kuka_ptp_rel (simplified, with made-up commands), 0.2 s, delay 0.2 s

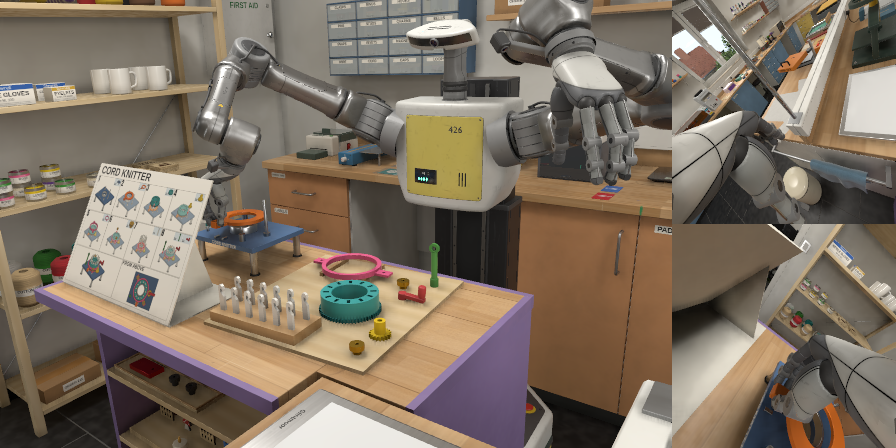R joints 116 66 -125 94 -88 91 -48, 580 -383 973, -4 -2 -100, -5 -100 2, 14, tips 16 35 134, 25 65 136, 6 65 135, -11 47 60. L joints 90 77 -61 94 69 -102 75, 682 463 1195, 0 0 -100, -72 -69 0, 104, tips 9 10 133, 25 -112 135, 7 -113 135, -11 -113 131. Torso joints 635. Base. Camera 1480 651 1362, -77 -57 -30, -58 81 -5

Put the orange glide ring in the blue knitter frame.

R: PTP_REL {A1 -0.04, A2 -0.07, A3 0.00, A4 0.03, A5 0.02, A6 -0.03, A7 0.10}
R: GRIP(0.2)
